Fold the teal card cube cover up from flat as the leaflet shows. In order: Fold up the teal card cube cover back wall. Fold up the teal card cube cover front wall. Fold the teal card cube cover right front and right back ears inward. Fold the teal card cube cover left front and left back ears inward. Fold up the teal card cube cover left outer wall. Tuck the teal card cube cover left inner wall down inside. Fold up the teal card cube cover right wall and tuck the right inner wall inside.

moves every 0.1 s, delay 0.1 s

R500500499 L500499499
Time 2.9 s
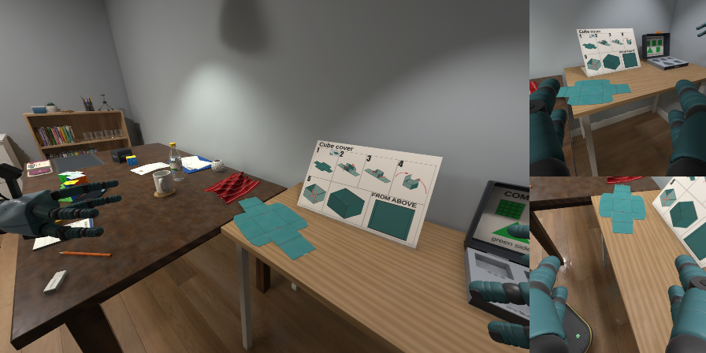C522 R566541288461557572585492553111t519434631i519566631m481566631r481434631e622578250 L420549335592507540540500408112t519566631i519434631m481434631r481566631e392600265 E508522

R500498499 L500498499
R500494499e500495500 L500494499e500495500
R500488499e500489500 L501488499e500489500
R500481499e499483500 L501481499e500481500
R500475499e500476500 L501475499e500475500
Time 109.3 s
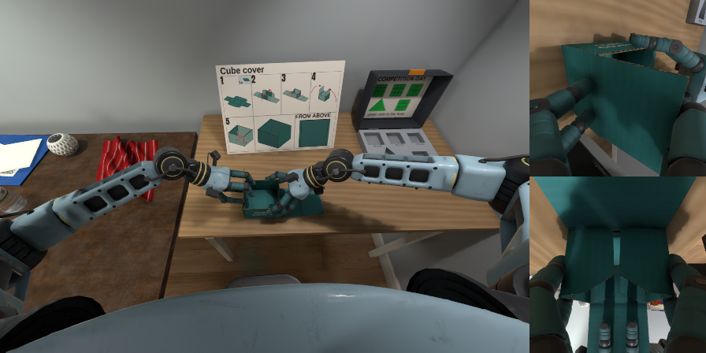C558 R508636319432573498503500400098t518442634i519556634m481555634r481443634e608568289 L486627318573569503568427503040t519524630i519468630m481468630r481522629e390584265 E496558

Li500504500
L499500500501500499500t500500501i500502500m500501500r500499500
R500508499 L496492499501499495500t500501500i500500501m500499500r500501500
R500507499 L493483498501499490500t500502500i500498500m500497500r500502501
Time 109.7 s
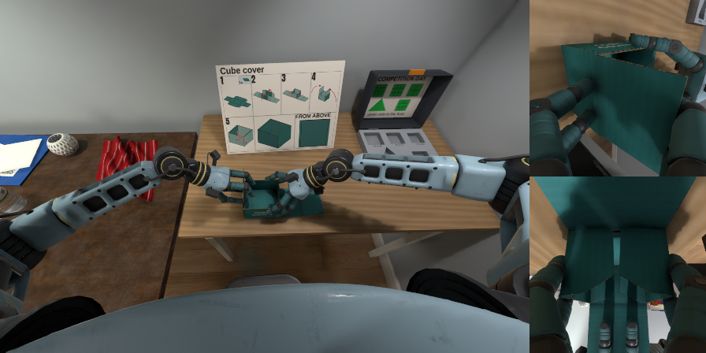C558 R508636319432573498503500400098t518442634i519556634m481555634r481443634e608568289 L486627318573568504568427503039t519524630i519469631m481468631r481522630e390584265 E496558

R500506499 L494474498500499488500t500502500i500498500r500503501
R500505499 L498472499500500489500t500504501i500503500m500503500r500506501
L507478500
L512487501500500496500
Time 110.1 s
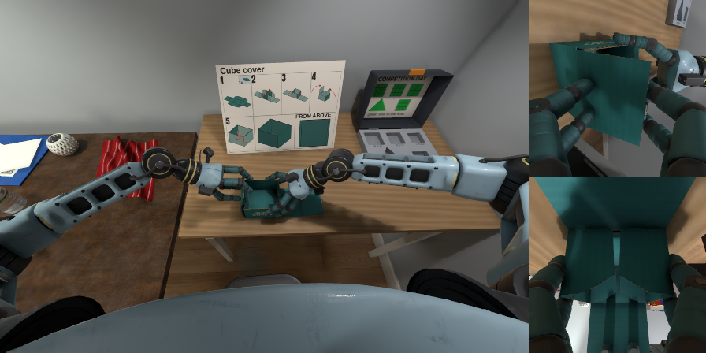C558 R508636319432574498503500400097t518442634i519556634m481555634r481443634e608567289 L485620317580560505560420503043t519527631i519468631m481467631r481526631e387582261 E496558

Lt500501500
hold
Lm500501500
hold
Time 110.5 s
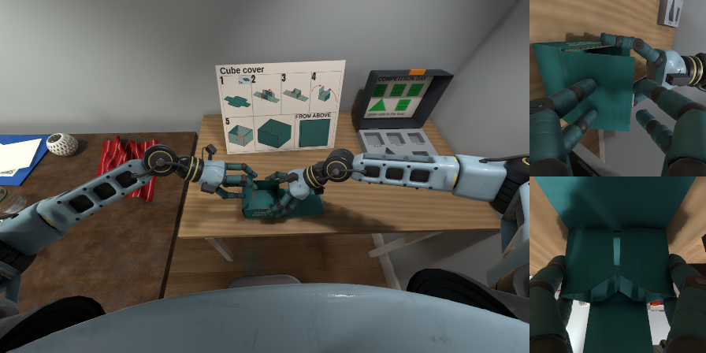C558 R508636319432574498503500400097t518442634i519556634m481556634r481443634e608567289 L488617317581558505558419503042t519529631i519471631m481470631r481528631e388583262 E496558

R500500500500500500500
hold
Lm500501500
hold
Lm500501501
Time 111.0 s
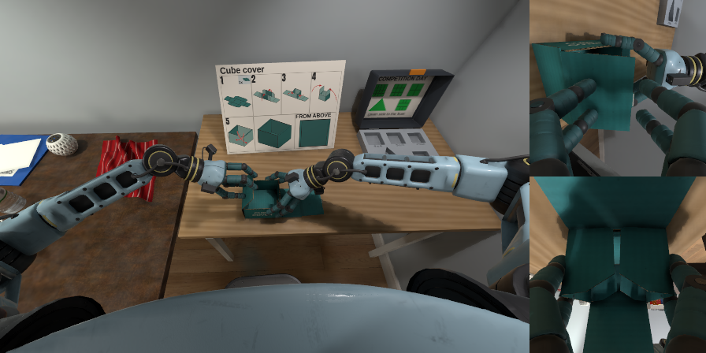C558 R508636318432573498503500400097t518443634i519556634m481556634r481444634e609567288 L488617317581558505558419503042t519529631i519471631m481470631r481528631e388583262 E496558

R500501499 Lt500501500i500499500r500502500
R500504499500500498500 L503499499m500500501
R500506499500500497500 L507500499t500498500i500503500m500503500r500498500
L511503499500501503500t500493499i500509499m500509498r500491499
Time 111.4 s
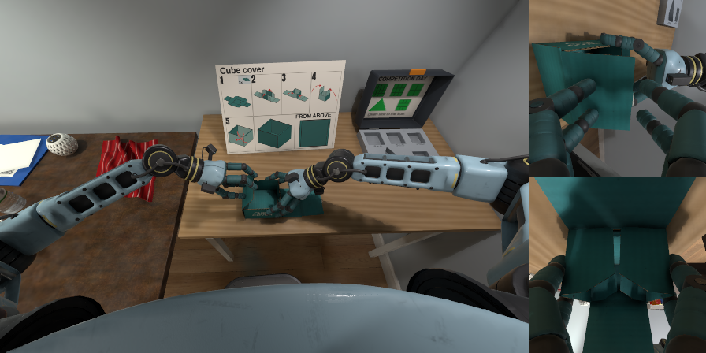C558 R508636318432573498503500400097t518443634i519556634m481556634r481443634e609567288 L488617317581558505558419503043t519530631i519470631m481470632r481530631e388583262 E496558

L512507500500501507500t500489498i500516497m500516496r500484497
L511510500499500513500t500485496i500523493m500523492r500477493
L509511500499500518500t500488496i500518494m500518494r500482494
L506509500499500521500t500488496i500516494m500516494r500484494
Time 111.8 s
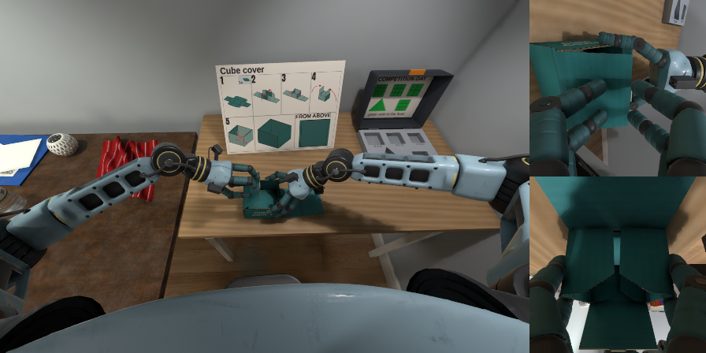C558 R508636319433574498503500400097t518443634i519556634m481556634r481443634e608567289 L491619317578563504563422503017t519518629i519485628m481485628r481515628e391584266 E496558

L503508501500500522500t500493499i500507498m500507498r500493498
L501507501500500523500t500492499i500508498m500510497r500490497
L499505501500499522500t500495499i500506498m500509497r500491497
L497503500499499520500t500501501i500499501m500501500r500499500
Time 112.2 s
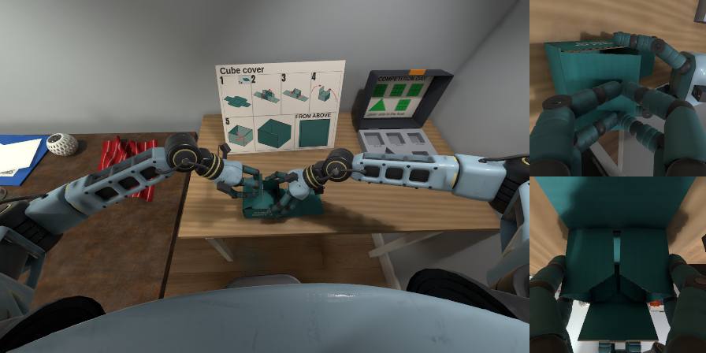C558 R508636319433574498503500400097t518443634i519556634m481556634r481443634e608567289 L492622317562579503578438504000t519508627i519496625m481494626r481506626e395582273 E496558

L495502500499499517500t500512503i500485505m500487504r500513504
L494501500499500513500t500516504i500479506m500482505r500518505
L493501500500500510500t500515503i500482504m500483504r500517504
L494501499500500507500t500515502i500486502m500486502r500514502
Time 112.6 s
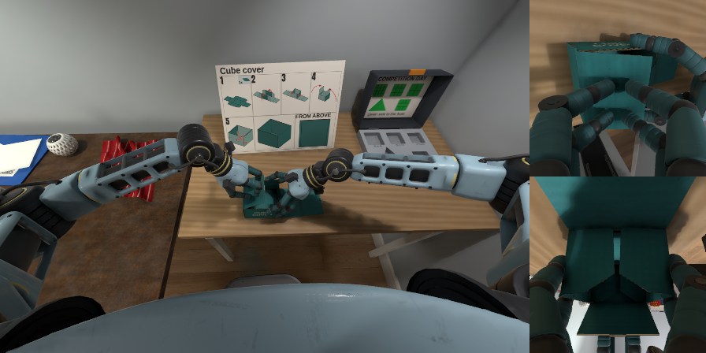C558 R508636319433574498503500400097t518443634i519556634m481556634r481443634e608567289 L491624318545589502589455505016t519518630i519485630m481485629r481515629e399580279 E496558

L493502499t500513500i500491500m500491500r500509500
L493504499500500501500t500513499i500491500m500491500r500509500
L492505499500500496500t500512499i500491500m500492500r500509500
L493507499500500491500t500506500m500493500
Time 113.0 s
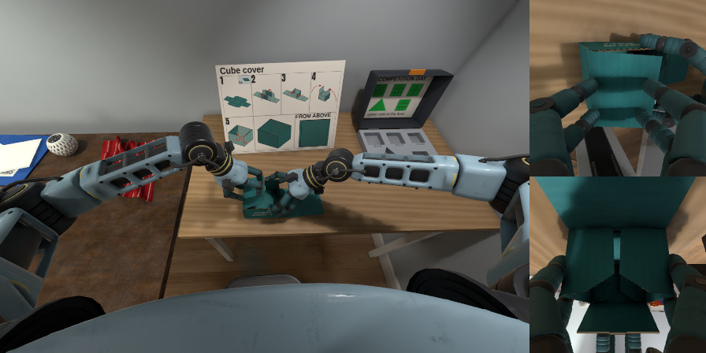C558 R508636319433574498503500400097t518443634i519556634m481556634r481443634e608567289 L489624317540592502591460505048t519535631i519471631m481471631r481529631e399579280 E496558

L494508499501500486500t500498500m500496500r500506500
L497509499501500482500t500495500
L499509500501500483500r500503500
L500506500501500488500
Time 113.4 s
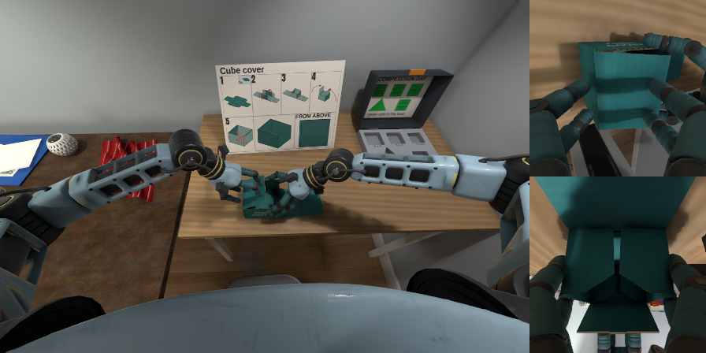C558 R508636319433574498503500400097t518443634i519556634m481556634r481443634e608567289 L487626317551586503586449505057t519538631i519465631m481465631r481536631e395581274 E496558

Lr500501500
hold
L500501500500500499500r500499500
hold
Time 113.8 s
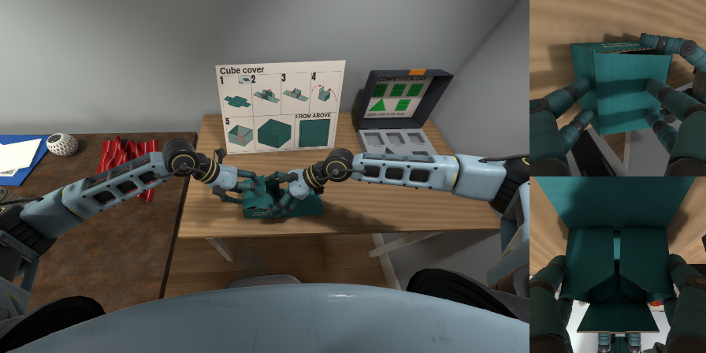C558 R508636319433574498503500400097t518443634i519556634m481556634r481443634e608567289 L487628317560580504580440504055t519536631i519465631m481465631r481538631e393582271 E496558

Lr500498500
hold
hold
Lr500498500
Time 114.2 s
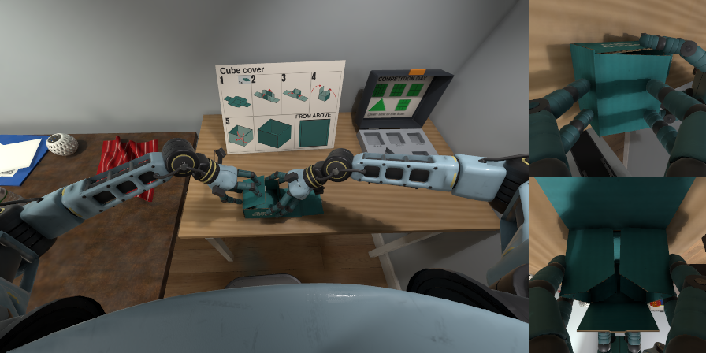C558 R508636319433574498503500400097t518443634i519556634m481556634r481443634e608567289 L487628317560580503580440504055t519536631i519465631m481465631r481537631e393582270 E496558

hold
Lr500498500
L499500500r500498500
Lr500498500
Lr500498500
Lr500498500
hold
Rt500513502i500475502m500475502r500524502 Lt500496500i500503500m500503500r500495500
Rt500516502i500472502m500472502r500527502 L501503500500500499500i500506499m500506499r500494499
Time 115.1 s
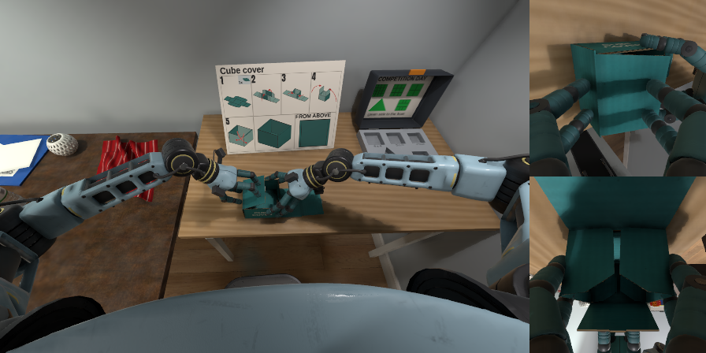C558 R508636319433574498503500400097t518443634i519556634m481556634r481443634e608567289 L487628317560580503580440504055t519536631i519465631m481465631r481535631e393582270 E496558

Ri500471502r500528502 L501506500t500490499i500516497m500516497r500484497
Rm500472502 L501509500500500501500t500484497i500524494m500524494r500476494
L501511499500500504500i500520495r500480495
L503512499500500508500t500503501i500496501m500497501r500507502
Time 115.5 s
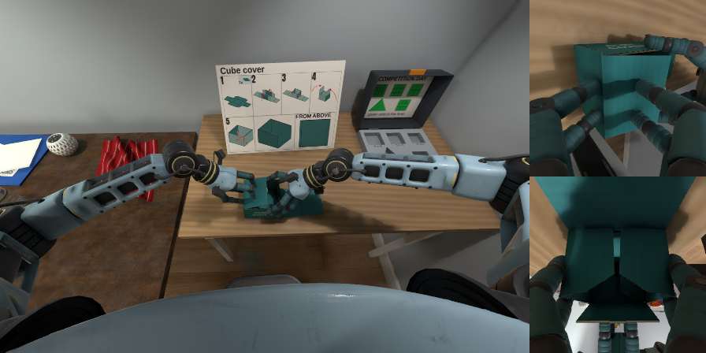C558 R508636319433574498504500400097t518443634i519556634m481555634r481444634e609567289 L487630318560580503580440504029t519522629i519477629m481477629r481518628e393583270 E496558

L505512499500500511500t500505503i500495503m500495503r500512505
R500505499 L506513499499500513500i500493504m500493504r500514505
Rt500514503i500474503m500475503r500526503 L503512500499500514500t500498501i500496502m500496502r500506502
Rt500511502i500479502m500479502r500521503 L500514500499500514500t500495499i500508498m500508498r500491498
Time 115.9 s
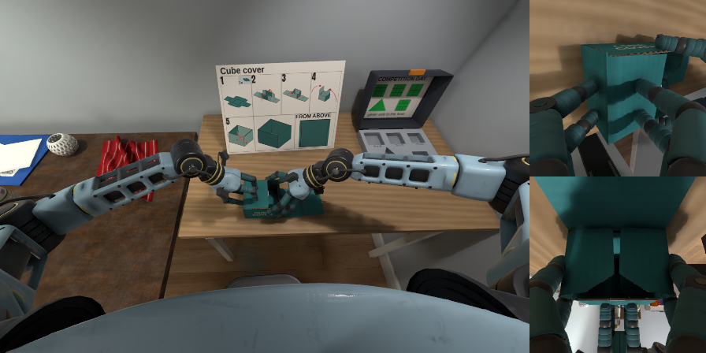C558 R508636319433574498503500400097t518443633i519556634m481555634r481443634e608567289 L487632318551586503586449504036t519526631i519473632m481473631r481527631e395583273 E496558

R500506499t500509502i500483503m500484503r500517503 L500516500499500515500r500489498
Rt500504501i500493502m500493502r500507502 L499518500498500515500i500508498m500508498
Rt500500501i500501500m500501500r500500501 L499517501499500514500
Rt500498500i500502500m500502500r500498500 L497510500500500513500i500504499m500504499r500496499
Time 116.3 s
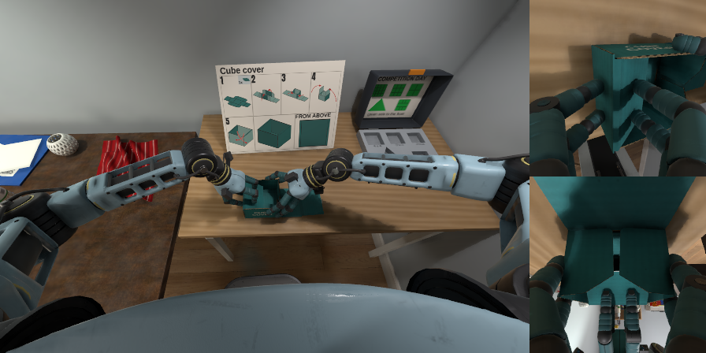C558 R508636319433574498503500400100t518441633i519557634m481557634r481442633e608567289 L486636317539592502592461505026t519522630i519480630m481479630r481521630e399583277 E496558

L496509499500500511500t500496499i500505499m500505499r500493498
Rr500502501 L496510499500500511500t500495499i500506499m500506499r500492498
L497509499500500510500t500495499i500506499m500506499r500491498
Rm500495502r500504502 L498509499500500511500t500495499i500507498m500507498r500491498
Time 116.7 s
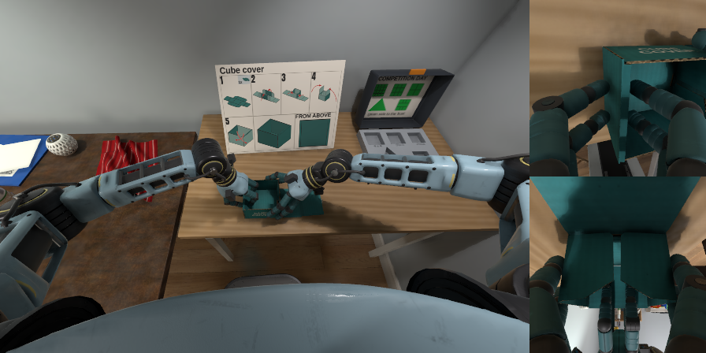C558 R508637318433575498503500400105t518439633i519560634m481562633r481437632e608567288 L485639317528596501596472505016t519517629i519485629m481485629r481515629e402583280 E496558

Rt500498499i500501499m500498501r500502500 L500509499499500512500t500495499i500507498m500507498r500491498
Rt500494497i500506496m500504498r500498498 L500508499499500511500t500494499i500508498m500508498r500491498
Rt500492496i500510495m500507497r500496497 L501505499500500508500t500494499i500508498m500508498r500491497
Ri500508497m500508496r500494497 L501503499t500495499i500509497m500509497r500490496
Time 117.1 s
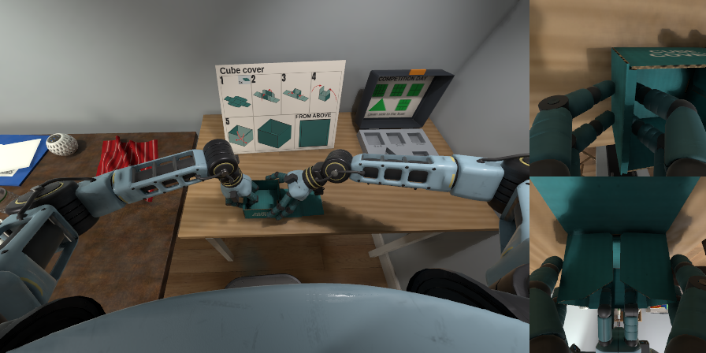C558 R508638318434575498503500400111t518435631i519563632m481563632r481436631e608568289 L485641317516599500599484505003t519511628i519491627m481491627r481509628e407583283 E496558

R500499499 L500499499500500498500t500495498i500509496m500509496r500489495
Lt500495498i500510496m500510496r500488495
L499500499t500494497i500511495m500512495r500487494
Lt500493497i500512495r500486493
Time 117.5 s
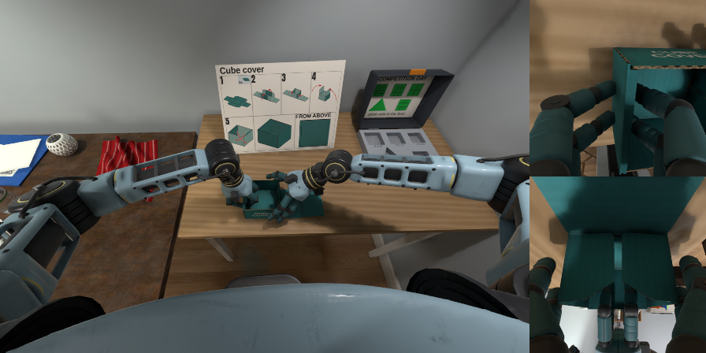C558 R508638318434575498503500400111t518431629i519570629m481570629r481431629e608567288 L485641317516599500599484505002t519510628i519492627m481491627r481509628e407583283 E496558

Lt500492497i500512494m500514494r500484492
Ri500500499 L501502499500500502500t500491496i500513493m500514493r500483491
R500500500500500501500 L502504499501500506500i500514492m500516492r500482490
Rt500497499i500503498m500502499r500497499 L502507499501500510500t500490495i500515492m500517491r500481490
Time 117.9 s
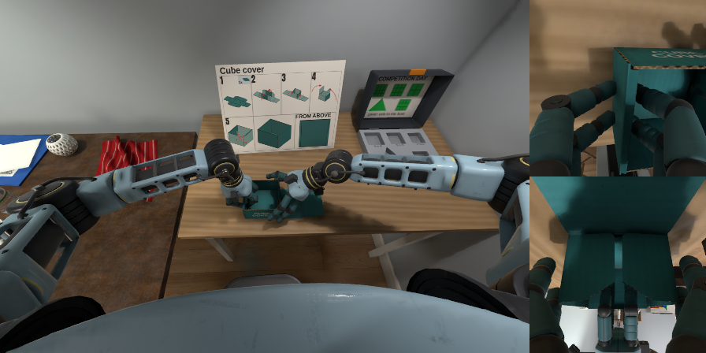C558 R508637318434575498503500400111t518431629i519569629m481570629r481431629e608567288 L485641317516599500599484505001t519510628i519493627m481492628r481509628e407583283 E496558

Rr500497498 L502509499500500512500t500489494i500516491r500480489
Rm500502499 L502510499500500512500t500489495m500517491
L502511499500500511500
R499500500 L501511499500500510500
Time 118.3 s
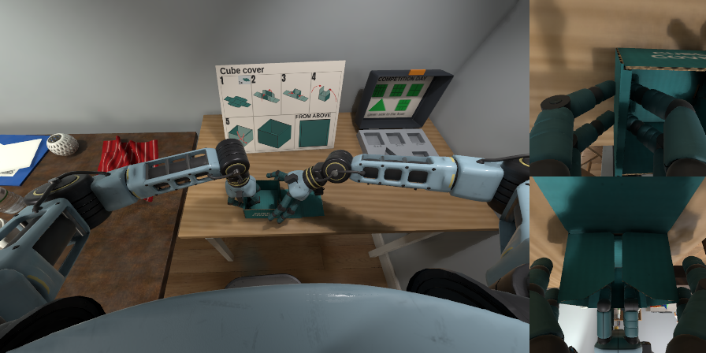C558 R508638319433574498503500400111t518428628i519572628m481572628r481428627e608568289 L485642318504600500600496505000t519509628i519493627m481491627r481508627e412583287 E496558

L501511499500500508500
hold
L500511499
hold
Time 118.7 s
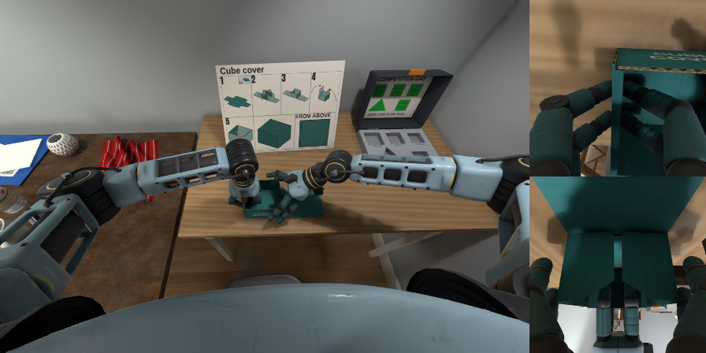C558 R508638319433574498503500400111t518428628i519572628m481572628r481428627e608568289 L485642318496600501600504505000t519508627i519492627m481491627r481507627e416582290 E496558

hold
hold
hold
R500500501
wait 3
Rt500503501i500497502m500497502r500503502 L500510499
Rt500506503i500496503m500495503 L500508499t500493497i500513494m500514494r500487494
Ri500496503m500494503r500503502 L500506499t500498499i500505498m500505498r500495498
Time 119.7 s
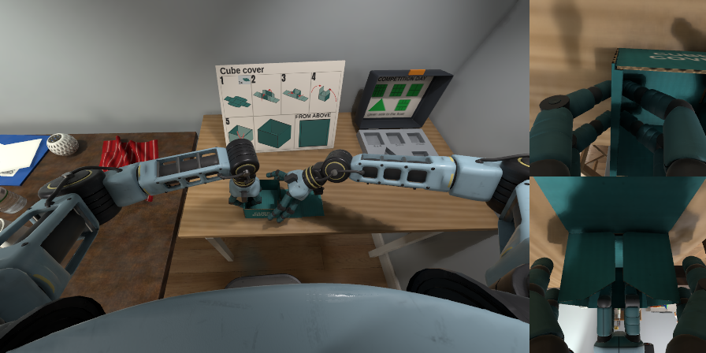C558 R508638319433574498503500400111t518429629i519571628m481571629r481429628e608568289 L485642318496600501600504505001t519508627i519492627m481491627r481507627e416582290 E496558

Ri500496502r500503502 L500503499t500501500i500499500m500499500r500501500
Rr500504502 L499501499500500495500t500503500i500497500m500497500r500503500
Rt500503501i500493502m500495502 L498498499500500490500t500501500i500500499m500500499r500501500
R500499499t500506503i500488504m500490504r500508503 L498493499501500484500t500502500i500499500m500499500r500502500
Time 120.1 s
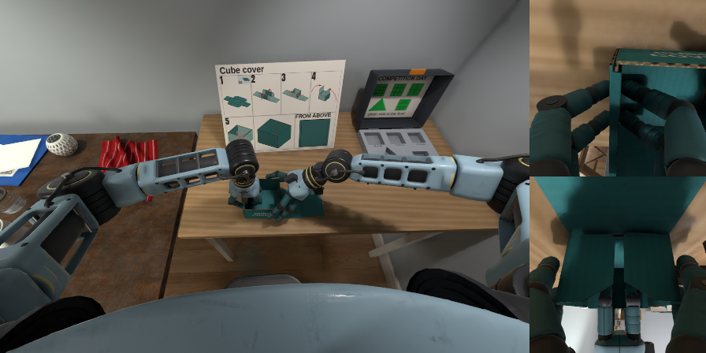C558 R508637318433574498503500400111t518434631i519567631m481567631r481432630e608568288 L485642317498600500600502505005t519511627i519489627m481488628r481509627e416582289 E496558

Rt501500500i500501500m500499500r500501501 L497490499501500481500t500507501i500494501m500494501r500507501
Ri500504499m500502499 L497489498501500479500t500515503i500483503m500483503r500517503
Rm500504498 L497487499501500478500t500510503i500489503m500489503r500512503
Rt500499499m500502499 L496476499501500479500t500514502i500485502m500486502r500516502
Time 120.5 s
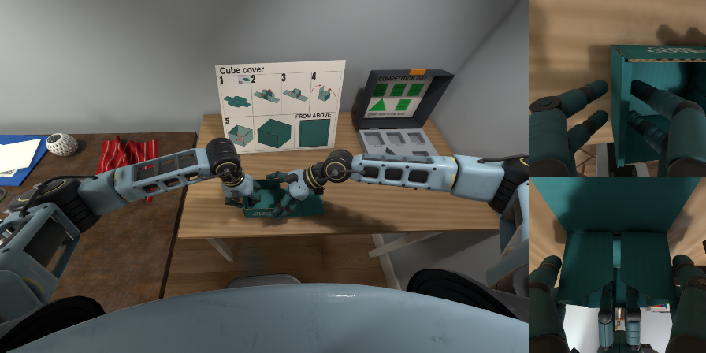C558 R508637318433574498503500400111t519435631i519564632m481565631r481434631e608568288 L485639317518598501598482505025t519521629i519479629m481478629r481519629e408583284 E496558

Rm500501500 L496465499501500481500r500511501
L497459499501500481500t500508501r500508501
L500461499501500481500t500501500i500498500m500498500r500502500
L504468499500500479500
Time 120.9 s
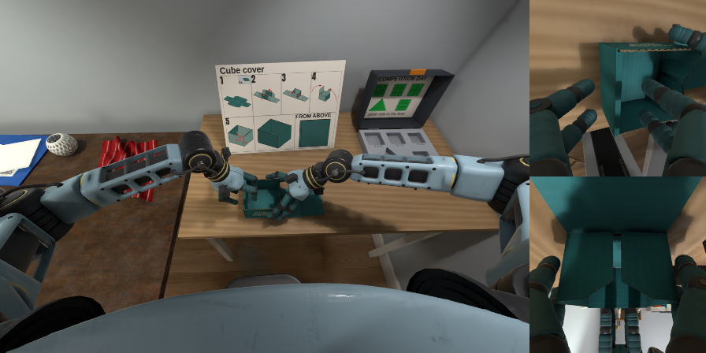C558 R508637318433574498503500400111t519434631i519566631m481566631r481434631e608568288 L485629317538592503592462505047t519532631i519469631m481469631r481531631e398581278 E496558

L508475500500500479500t500499500r500500501
L512484500500500478500
L515492500501500478500
L516498500501500481500
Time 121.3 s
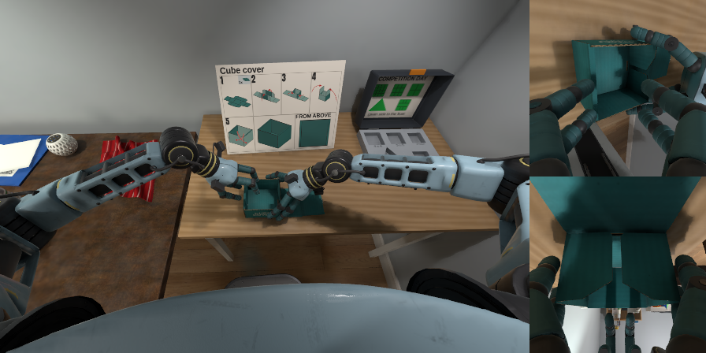C558 R508637318433574498503500400111t519434631i519566631m481566631r481434631e608568288 L488621317558581503581442504046t519531631i519469631m481469631r481531631e393580272 E496558

L515500500501500484500
L510501500
hold
L502500499
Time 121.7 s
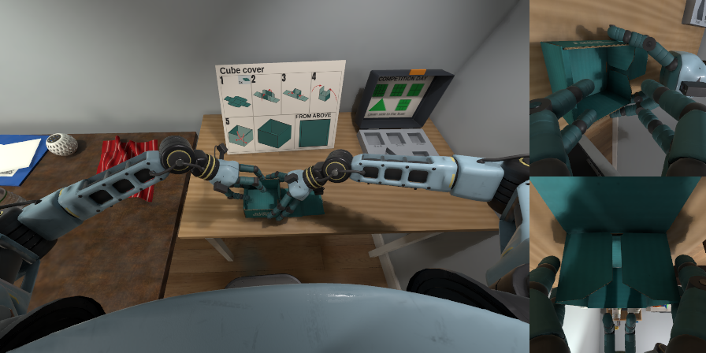C558 R508637318433574498503500400111t519434631i519566631m481566631r481434631e608568288 L492621317570571504571430504046t519531631i519469631m481469631r481531632e393583269 E496558

L501500499500500499500
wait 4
R500499498
hold
hold
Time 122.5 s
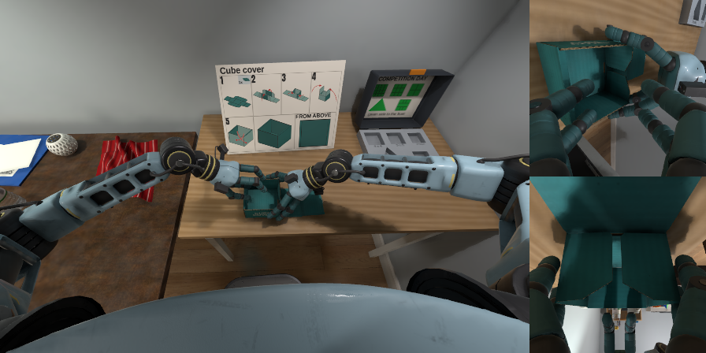C558 R508637318433574498503500400111t519434631i519566631m481566631r481434631e608568288 L493621317571570504570429504046t519531631i519469631m481469631r481531632e393584269 E496558

hold
L501504499
L502509499
L502512499
L502513499
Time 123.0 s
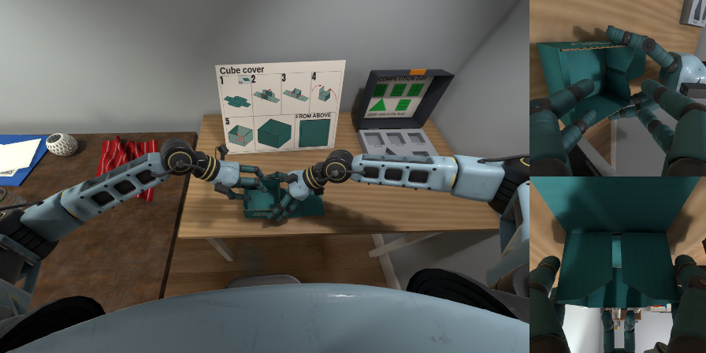C558 R508637318433574498503500400111t519434631i519566631m481566631r481434631e608568288 L493622317571570504570429504046t519531631i519469631m481469631r481531632e393584269 E496558

L501512499
L500511499
Li500498501m500498501
Li500495501
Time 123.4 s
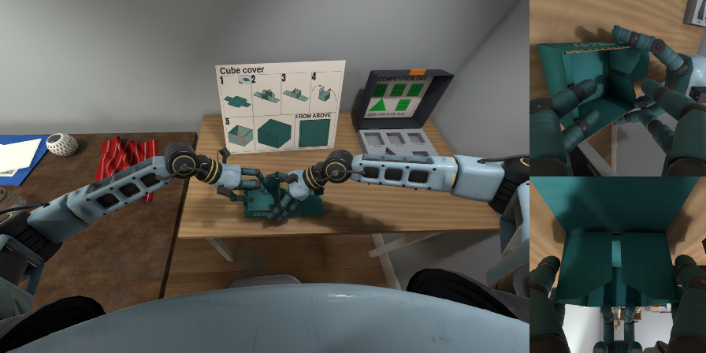C558 R508637318433574498503500400111t519434631i519566631m481566631r481434631e608568288 L493625318571570504570429504042t519531631i519473630m481472630r481531632e394585269 E496558

Rr500501500 L500501499i500493502m500493502
L501495499i500491502m500491502
L501489499i500490502m500490502
Rr500501500 L500484499i500491501m500491501
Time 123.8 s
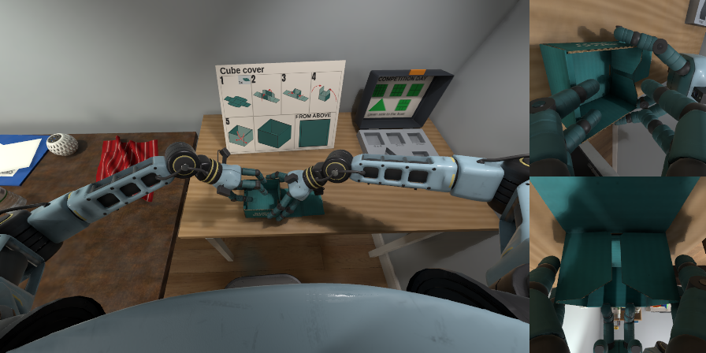C558 R508637318433574498503500400111t519434631i519566631m481566631r481434631e608568288 L493625318570571504571429504042t519531631i519473631m481473631r481531632e394585269 E496558

L500486499i500494501
Li500501500m500501500
L500496499i500503499m500504499
Li500504499
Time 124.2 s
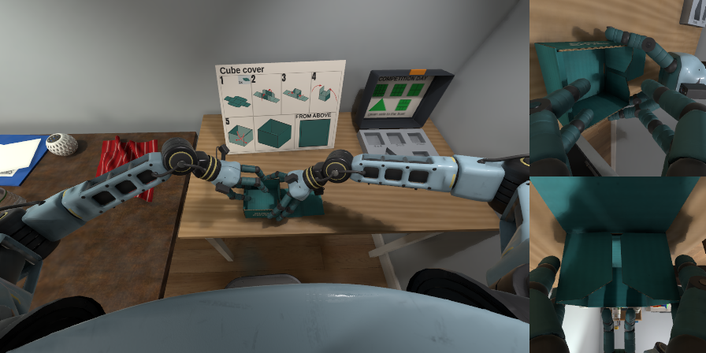C558 R508637318433574498503500400111t519434631i519566631m481566631r481434631e608568288 L493621318571570504570429504050t519531631i519465632m481465632r481531632e393584269 E496558

hold
Lm500501500
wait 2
Rt500495498i500505497m500505498r500495498 L494497499495495503500t500504500i500497500m500496500r500504499
Rm500505497r500494497 L488494500490490505500t500506500i500494500m500494500r500506499
